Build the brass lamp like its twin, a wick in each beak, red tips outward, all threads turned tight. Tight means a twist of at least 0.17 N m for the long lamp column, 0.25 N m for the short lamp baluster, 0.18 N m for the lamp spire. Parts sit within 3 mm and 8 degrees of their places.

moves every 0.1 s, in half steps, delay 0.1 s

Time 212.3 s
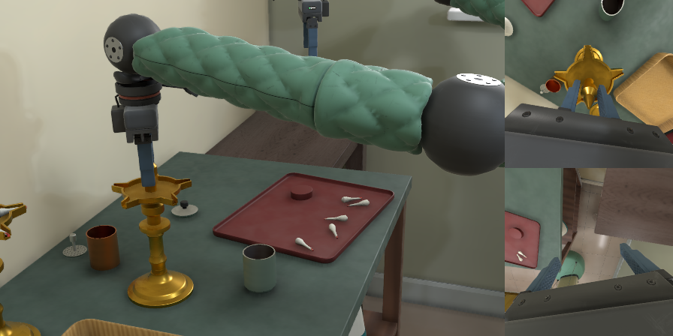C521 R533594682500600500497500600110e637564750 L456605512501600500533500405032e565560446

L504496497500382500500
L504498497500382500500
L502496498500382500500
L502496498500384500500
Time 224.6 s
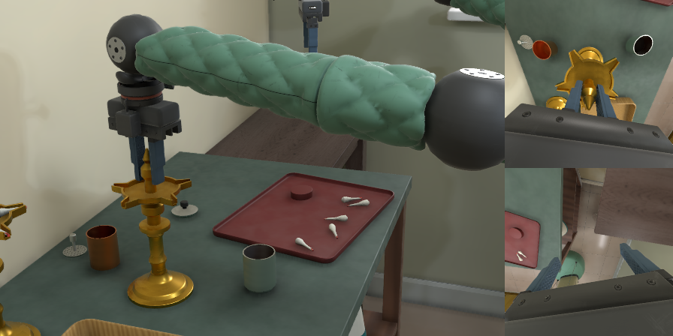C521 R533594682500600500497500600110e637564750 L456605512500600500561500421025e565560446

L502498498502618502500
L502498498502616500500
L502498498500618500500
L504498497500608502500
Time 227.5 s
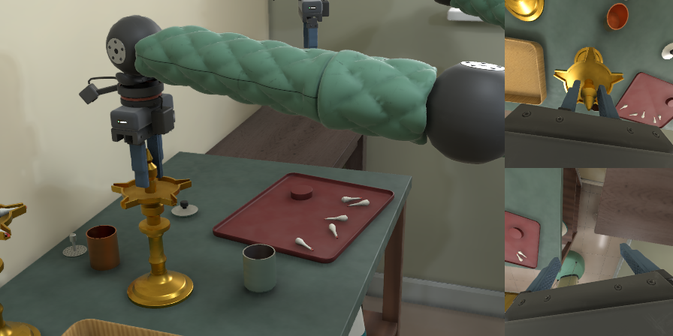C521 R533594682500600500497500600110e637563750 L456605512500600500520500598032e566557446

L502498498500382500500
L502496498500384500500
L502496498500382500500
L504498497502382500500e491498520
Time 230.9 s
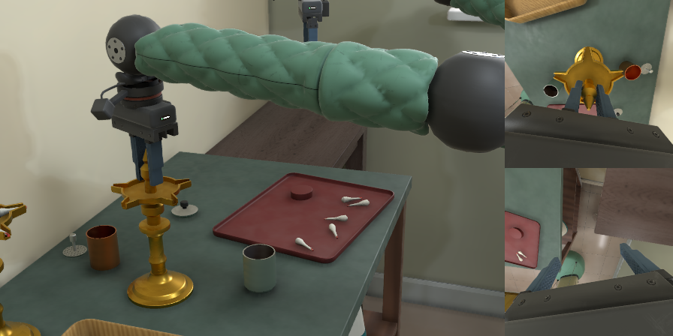C521 R533594682500600500497500600110e637564750 L456605512500600500429500570025e566555446

hold
L504498497500544500500
L504498497500590500500
L504498497500612500500
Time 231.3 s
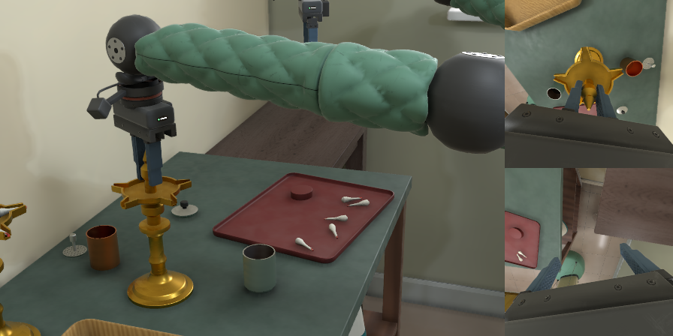C521 R533594682500600500497500600110e637564750 L456605512500600500452500588025e566555446

L504498497500466500500
hold
hold
hold
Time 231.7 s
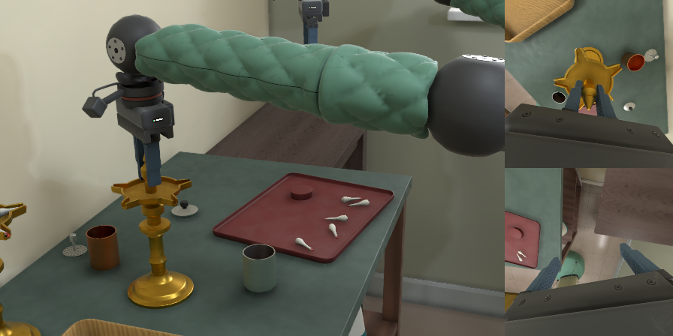C521 R533594682500600500497500600110e637564750 L456605511500600500439500579025e566556446

hold
L502502500500512500500
L502506500500526500500
L502508500500536500500
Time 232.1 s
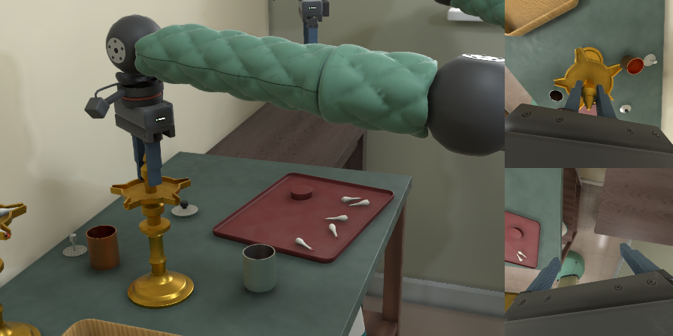C521 R533594682500600500497500600110e637564750 L456605511500600500446500584025e566556446

L502510500500540500500
L502510500500540500500
L502512500500538500500
L502512500500532500500
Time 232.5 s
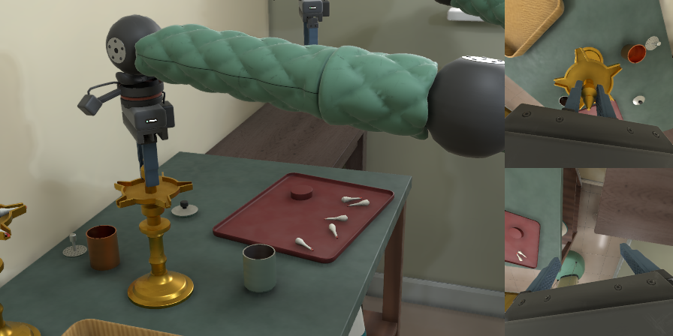C521 R533594682500600500497500600110e637564750 L456605511500600500472500596025e566557447

L502512500500524500500
hold
L502512500500506500500
hold
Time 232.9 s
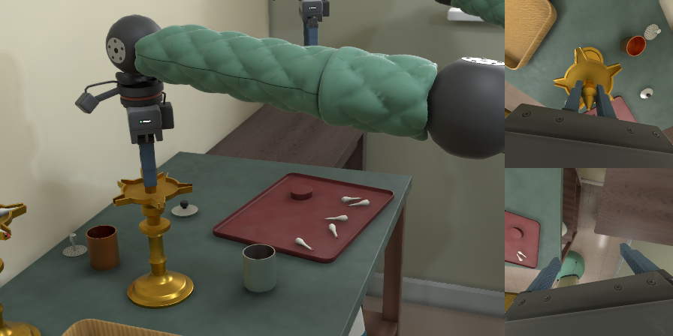C521 R533594682500600500497500600110e637564750 L456605512500600500479500598025e566557447

hold
L504504499
L504498499500504500510
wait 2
L504496499
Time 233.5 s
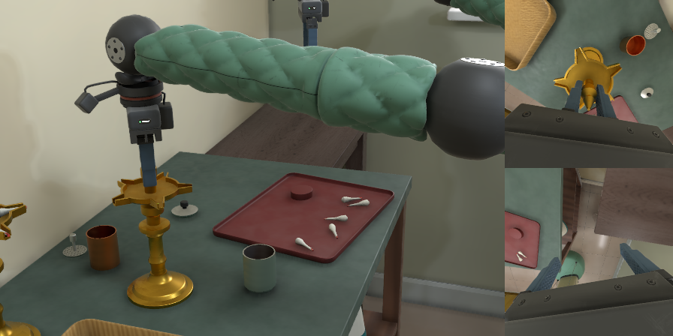C521 R532594682500600500497500600110e637564750 L456605512500600500480501598035e566557446

L504490497
L503476495
L504458497
L513432506
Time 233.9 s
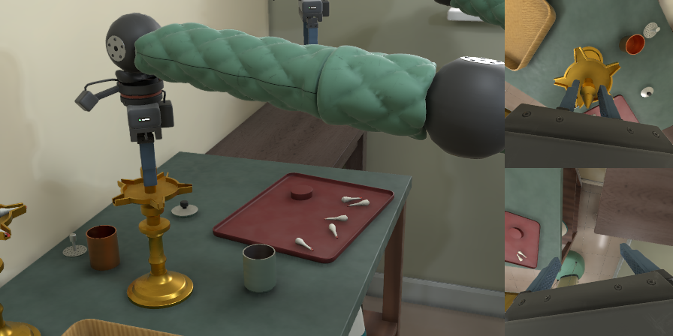C521 R533594683500600500497500600110e637564750 L456602512500600499481501598035e566555447

L527420518502500500487e495466523
L551442535502500498500
L574480552501502496500
L590522566
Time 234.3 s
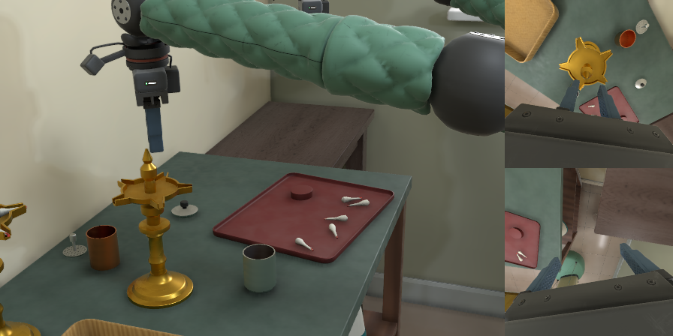C521 R533594683500600500497500600110e637564750 L463590517501600500481500598024e568549445

L595544571501502496500
L597558571501502494500
L597558573501504494500
L599560575501504494500e491524507
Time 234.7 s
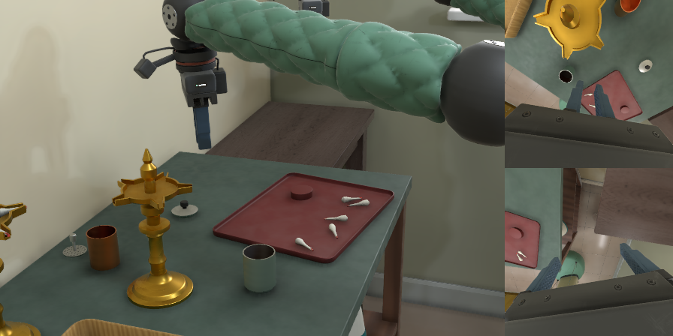C521 R533594682500600500497500600110e637564750 L485601534504600500483501599022e570553441

L597558575501502494500e488524514
L597556573501502494500
L597558573501502494500
L599558573501502494500
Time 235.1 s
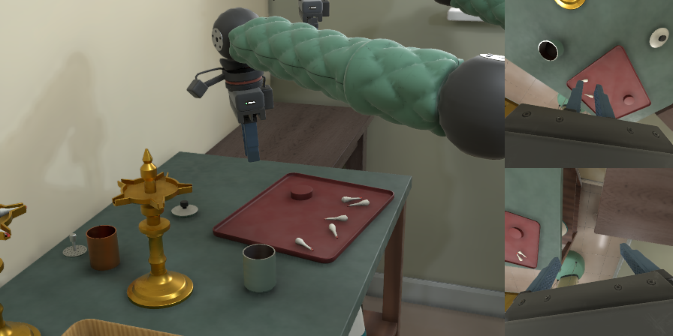C521 R533594683500600500497500600110e637564750 L502611547508600500484501599022e568557441

L599558575503502493500
L597554571503502495500
L597556573501504496500
L595556571501504496500e476530544
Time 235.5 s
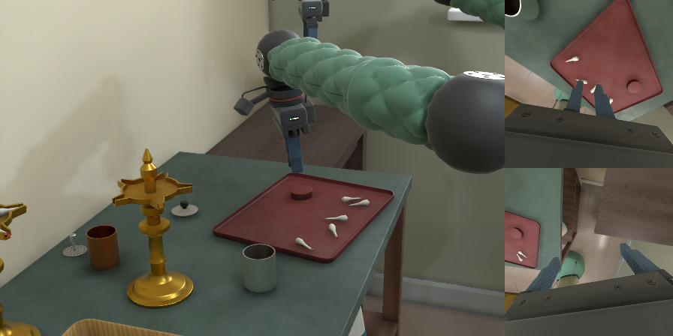C521 R533594683500600500497500600110e637564750 L522624562511599501486500599022e565562446

L597556573501502494500e475528550
L597556571501502494500
L595554571501502494500
L590552566501502496500
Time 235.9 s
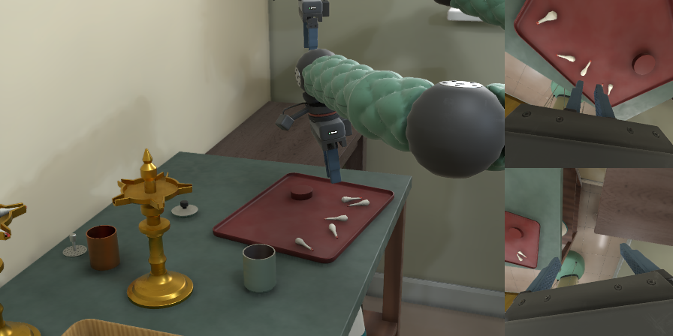C521 R533594683500600500497500600110e637564750 L541636578515599501488501599022e561567456

L579546558503502495500
L554538537
L529530518
L511516505
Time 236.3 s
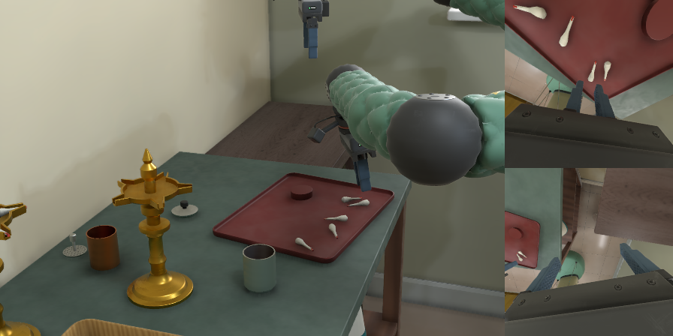C521 R533594682500600500497500600110e636564750 L555646588517599502489500599022e558573462

hold
hold
hold
hold
hold
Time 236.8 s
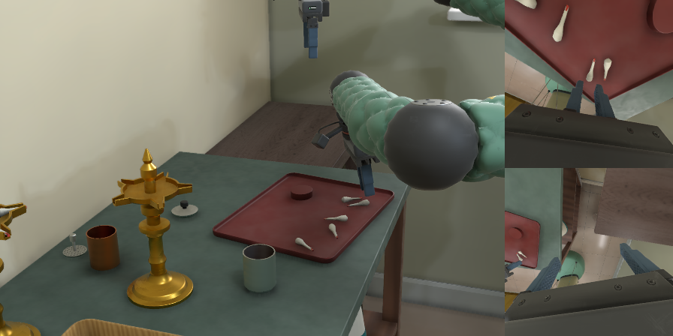C521 R533594683500600500497500600110e636564750 L555647588517598502489500599022e558574463

L500498498
hold
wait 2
L502510498
L502522498
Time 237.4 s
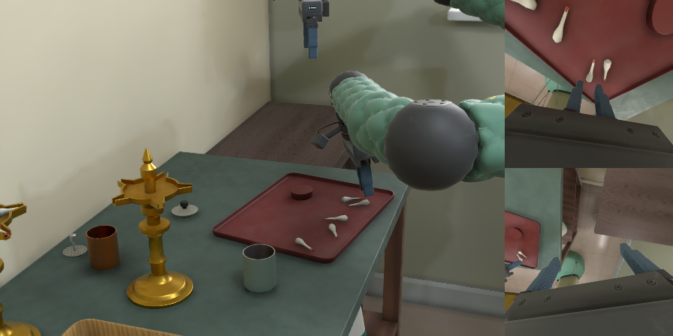C521 R533594682500600500497500600110e636564750 L555647588517598502489500599022e558574463

L502530498
L502526498
L504516497
hold
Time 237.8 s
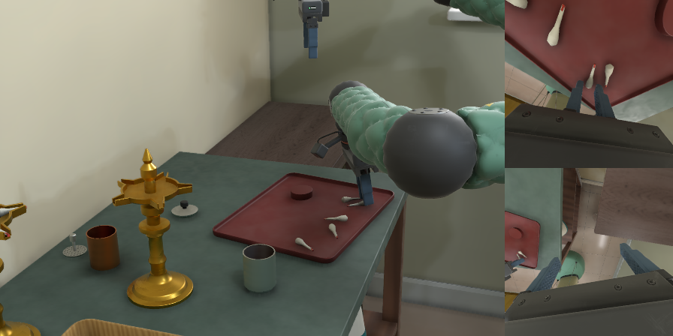C521 R533594682500600500497500600110e636564750 L555653588517598502489500599022e558577463

L502498500
L502496500500500500497
hold
hold
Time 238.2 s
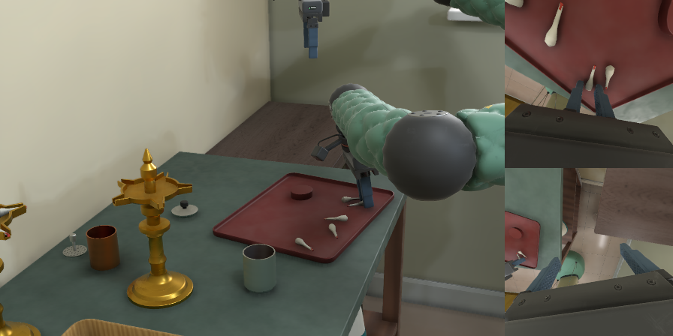C521 R533594682500600500497500600110e636564750 L555653588517598502489500599020e557577463

L502498498500500500497
hold
L502498498500500500497
hold
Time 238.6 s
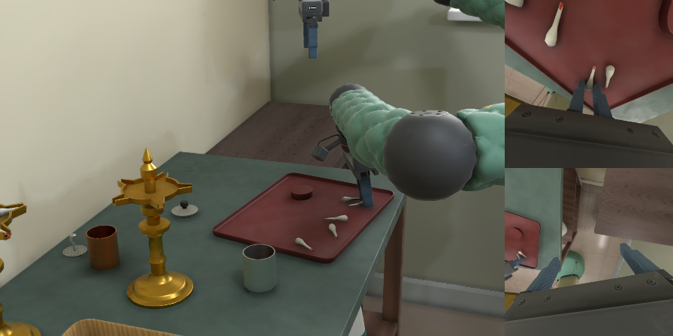C521 R533594682500600500497500600110e636564750 L555653588517598502489500599013e557577463

L502496498500500500497
hold
L502498500500500500497
L502498500
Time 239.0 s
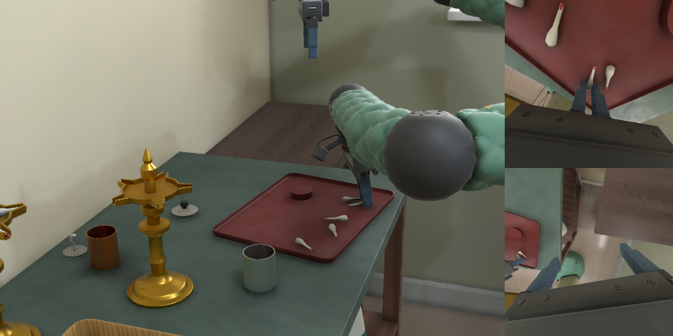C521 R533594682500600500497500600110e636564750 L555653588518598502489500599011e557577463

hold
hold
hold
L502478498
L499454496
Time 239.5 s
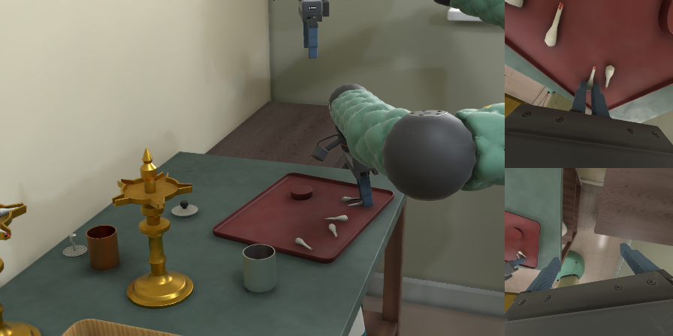C521 R533594682500600500497500600110e636564750 L555652588518598502489500599011e557577463

L486420486500498502500
L470400472500494500500e509446480
L445402451500490500500e515450466
L422416436500488500500
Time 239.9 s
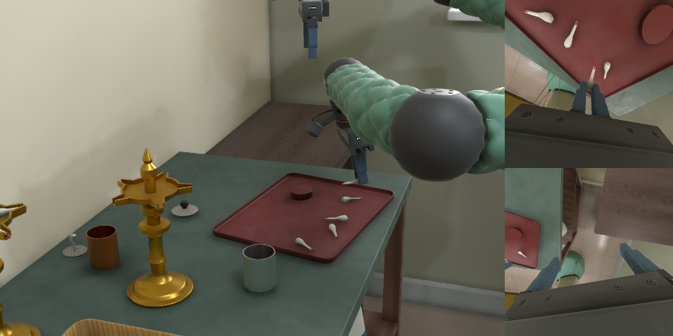C521 R533594682500600500497500600110e636563750 L547633581517598503484500599011e560566457

L411434426500486500500
L404436423500484500500
L404440423500484500500
L404440423500484502500
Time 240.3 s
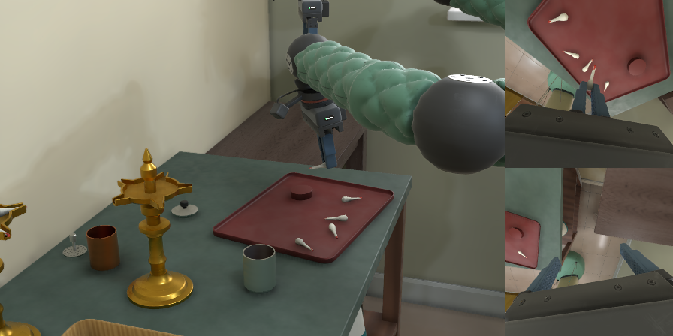C521 R533594682500600500497500600110e636563750 L529622568517598505475500597011e565562447

L406440422500484502500
L408440422500484500500
L404440421500484500500
L404440421498484500500
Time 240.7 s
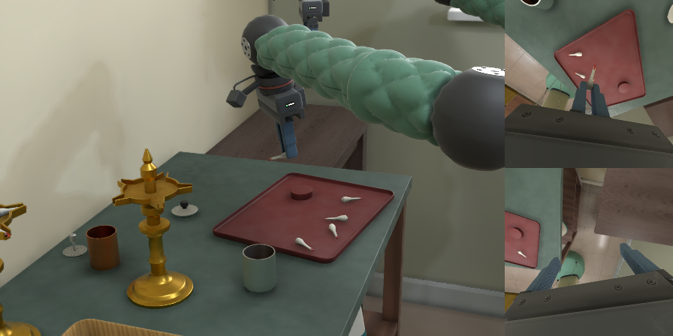C521 R533594682500600500497500600110e637564750 L509610552516598507464499593011e568558441

L406442424498484502500e501476508
L404438423500484502500
L406440422500484500500
L404440421500484500500
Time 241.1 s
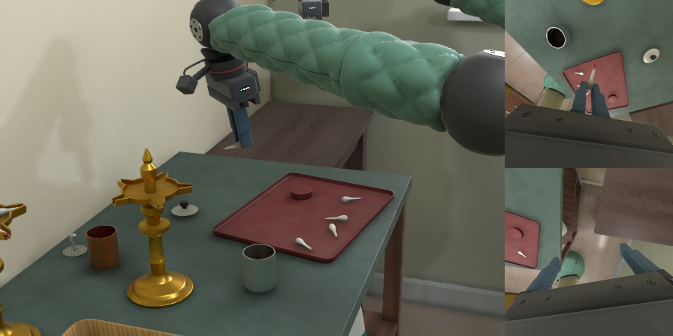C521 R533594682500600500497500600110e637564750 L489598537516598509453500588011e569553441

L404440421500484500500
L406440422500484502500
L406442422500484502500
L409448426498484500500
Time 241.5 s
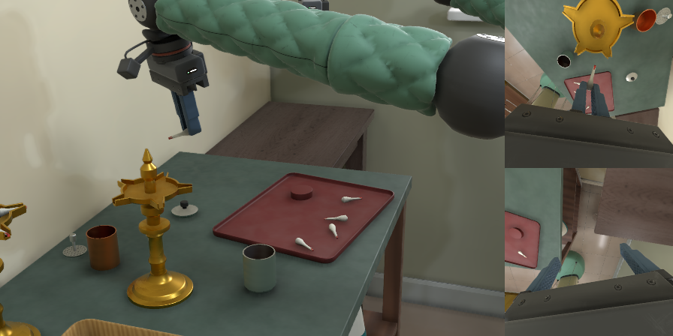C521 R533594682500600500497500600110e637564750 L469586520515598511443499582011e568549446

L414470431498486500500
L427500442498488500500
L449538457500490502500
L472562474
